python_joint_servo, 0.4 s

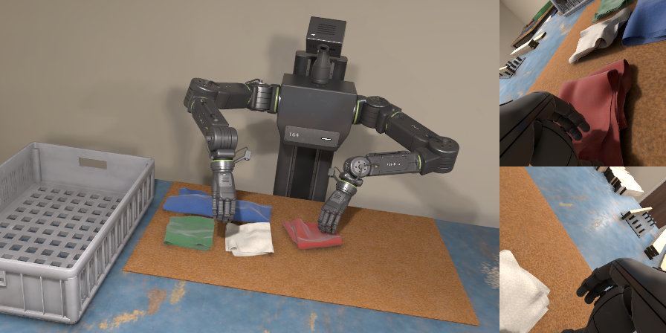R joints 104 37 -111 69 100 -55 10, 659 -225 113, -13 -5 -99, 93 34 -14, 40, tips 13 13 105, 18 66 105, 3 66 105, -11 66 102, -23 68 92. L joints 81 44 -94 118 52 -57 50, 491 71 22, 0 0 -100, -84 55 0, 35, tips 13 -15 105, 18 -63 106, 3 -61 105, -11 -64 103, -24 -64 93. Torso joints 619. Base. Camera 1856 -92 807, -91 -6 -41, -11 99 10
right.servo_j([1.824, 0.650, -1.936, 1.201, 1.744, -0.953, 0.182])
right.gripper.move(0.040)
right.move_thumb(0.013, 0.013, 0.105)
right.move_index(0.018, 0.066, 0.105)
right.move_middle(0.003, 0.066, 0.105)
right.move_ring(-0.011, 0.066, 0.102)
right.move_little(-0.023, 0.068, 0.092)
left.servo_j([1.419, 0.776, -1.645, 2.051, 0.905, -0.998, 0.881])
left.gripper.move(0.035)
left.move_thumb(0.013, -0.015, 0.105)
left.move_index(0.018, -0.063, 0.106)
left.move_middle(0.003, -0.061, 0.105)
left.move_ring(-0.011, -0.064, 0.103)
left.move_little(-0.024, -0.064, 0.093)
torso.move(0.619)
base.move(0.000, 0.000, 0.000)

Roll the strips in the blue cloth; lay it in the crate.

right.move_thumb(0.013, 0.013, 0.104)
right.move_index(0.017, 0.065, 0.106)
right.move_little(-0.023, 0.067, 0.092)
left.servo_j([1.419, 0.793, -1.644, 2.078, 0.901, -1.006, 0.887])
left.gripper.move(0.040)
left.move_thumb(0.013, -0.013, 0.104)
left.move_index(0.018, -0.065, 0.106)
left.move_middle(0.003, -0.066, 0.105)
left.move_ring(-0.010, -0.067, 0.102)
left.move_little(-0.023, -0.068, 0.092)
